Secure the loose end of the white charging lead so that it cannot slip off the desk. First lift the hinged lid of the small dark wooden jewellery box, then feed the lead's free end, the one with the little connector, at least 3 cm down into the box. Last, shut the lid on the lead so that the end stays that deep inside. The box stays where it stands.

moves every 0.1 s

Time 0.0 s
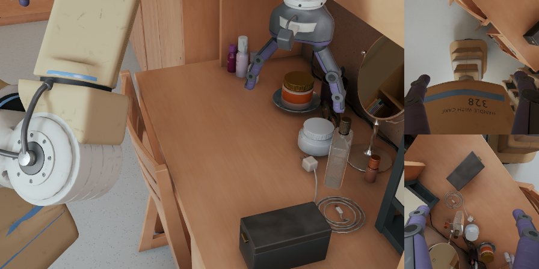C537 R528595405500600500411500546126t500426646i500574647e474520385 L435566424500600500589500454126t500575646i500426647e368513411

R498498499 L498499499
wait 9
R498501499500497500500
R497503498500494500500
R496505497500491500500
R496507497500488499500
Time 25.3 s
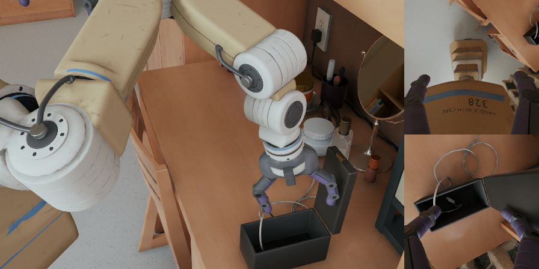C537 R534645393526596514596475493095t500444646i500555647e476549407 L435566424500600500589500454126t500575646i500426647e368513411

R502487501505518501500
R501488500505517501500
R501488500505517500500
R502487500505517500500
R502487501505517501500
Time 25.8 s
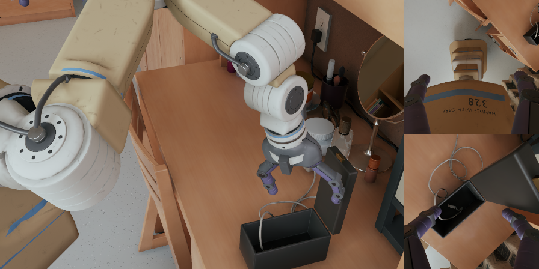C537 R535639393529595514589478460095t500444646i500556647e474545406 L435566424500600500589500454126t500575646i500426647e368513411

R502487501506517501500
R502487500506517501500
R503487500505517501500e497491496
R503486501505517500500
R503486501505518501500
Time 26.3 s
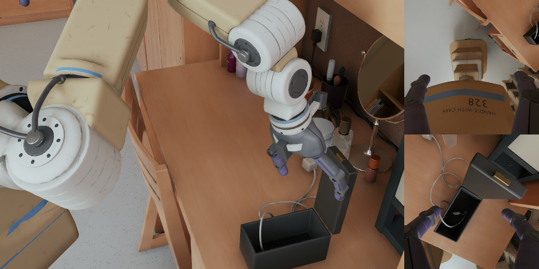C537 R538632394532594514569487429095t500444646i500556647e472541404 L435566424500600500589500454126t500575646i500426647e368513411

R503486500505518501500
R503487500505517501500
R504488501505517500500
R504489501505517500500
R504491501505516501500
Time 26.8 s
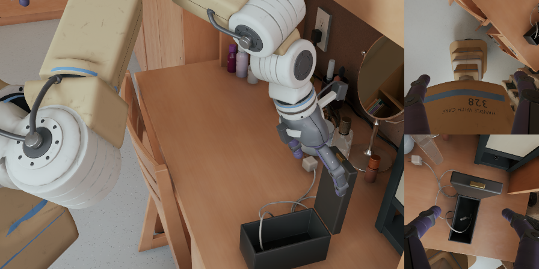C537 R540627394534593512546494411095t500444646i500556647e469538403 L435566424500600500589500454126t500575646i500426647e368513411

R505492501505516501500
R509495502504511500500
R513498504502506500500
R516504504
R516507504e517505498
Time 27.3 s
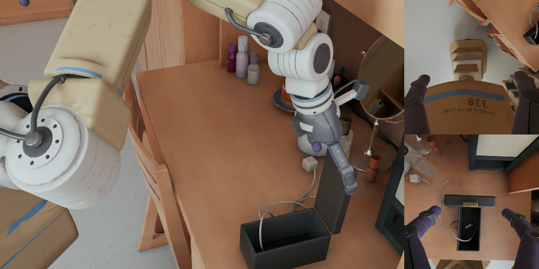C537 R546626396535593511530500405095t500444646i500556647e474539402 L435566424500600500589500454126t500575646i500426647e368513411

R509504502
R502500501
hold
hold
R500499500t500507500i500495500
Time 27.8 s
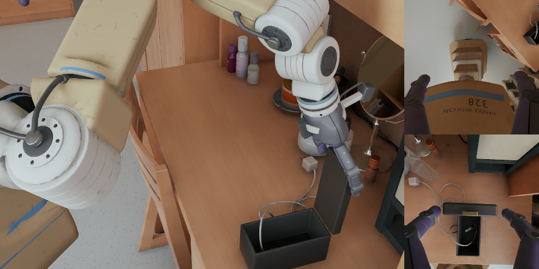C537 R549628397535593511530500405095t500444646i500556647e476539401 L434566424500600500589500454126t500575646i500426647e368513411

R502499501501500499500t500513499i500489500
Rt500511499i500488499
Rt500499500i500498500
Rt500499501i500496500
Rt500504501i500492500
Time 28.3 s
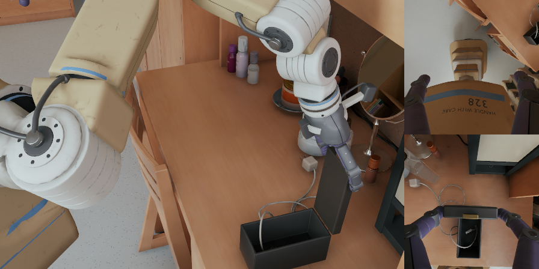C537 R550628397536593512530500405077t500452646i500545647e477539401 L435566424500600500589500454126t500575646i500426647e368513411

Rt500510500i500487499
Rt500511499i500487499
R497499499t500511499
R486499496499500502500i500487499
R473499492498500505500
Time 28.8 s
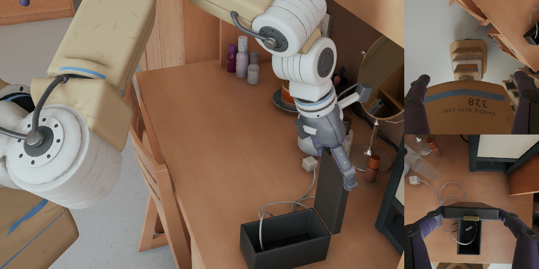C537 R546628396534594511530500405070t500455646i500542646e475539402 L435566424500600500589500454126t500575646i500426647e368513411

R464503489497500508500
R460509489497500509500i500488499
R460515489497500509500
R462521489498500510500e498500501
R466526490497500510500e506500498
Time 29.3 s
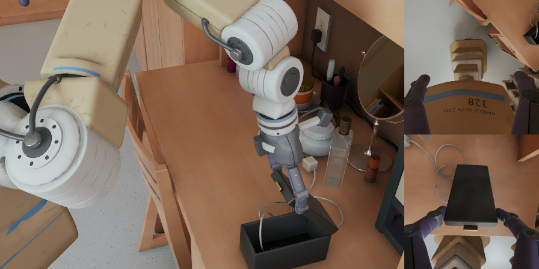C537 R528635391520598506530500405070t500456646i500542646e470538403 L434566424500600500589500454126t500575646i500426647e368513411

R471530491497500510500t500509500
R476533493497500509500i500489499
R480535494498500508500
R487528496499500507500i500488499
R492522498499500506500
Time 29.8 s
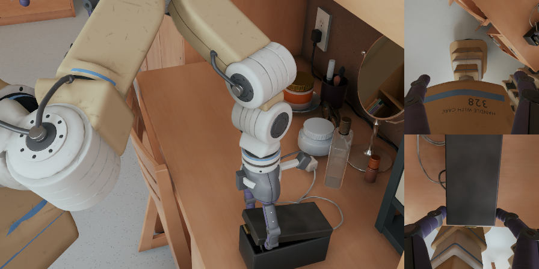C537 R517654387504600501530500405070t500456646i500542646e477547406 L435566424500600500589500454126t500575646i500426647e368513411

R495517499499500504500t500510499i500487499
R496513499499500503500
R497507500
hold
R499501499
hold
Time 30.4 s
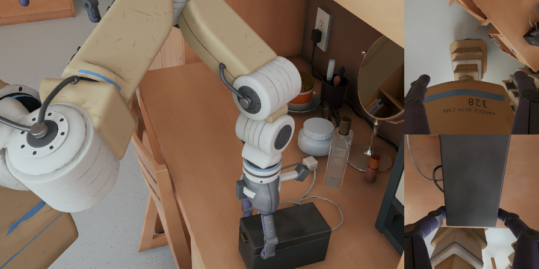C537 R516658387500600500530500405070t500456646i500543646e480552406 L435566424500600500589500454126t500575646i500426647e368513411

Rt500506500i500490500
R499499499t500502500i500497500
R499496499t500499500i500501500
R498486499t500497500i500503500
R497474499t500496500i500505500
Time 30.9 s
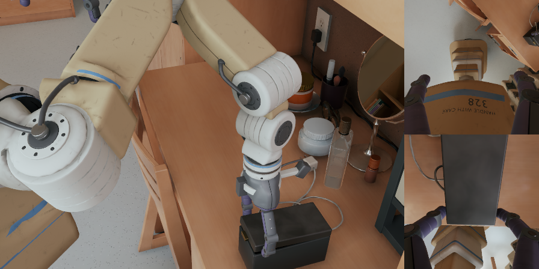C537 R515655387500600500530500405075t500454646i500545646e479550406 L435566424500600500589500454126t500575646i500426647e368513411

R496463499t500483500i500517500
R495456499t500483500i500517500
R495456499
R495461498e483472487
R496470498e488476487
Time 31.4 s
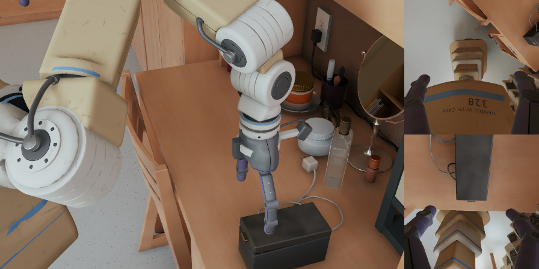C537 R514634386500600501530500405110t500436646i500562647e470535401 L435566424500600500589500454126t500575646i500426647e368513411

R497481499e494483489
R498490499
hold
hold
R499499500
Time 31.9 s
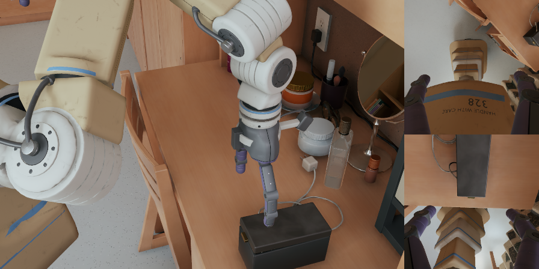C537 R513631386500600500530500405110t500436646i500563647e468531398 L435566424500600500589500454126t500575646i500426647e368513411

hold
hold
hold
hold
hold
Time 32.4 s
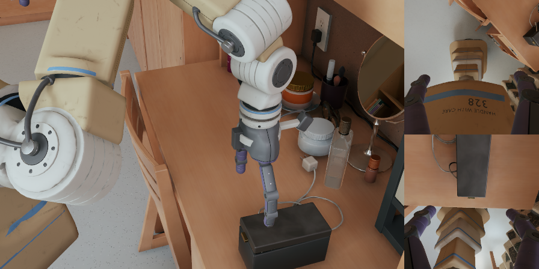C537 R513631386500600500530500405110t500436646i500563647e468531398 L435566424500600500589500454126t500575646i500426647e368513411

done
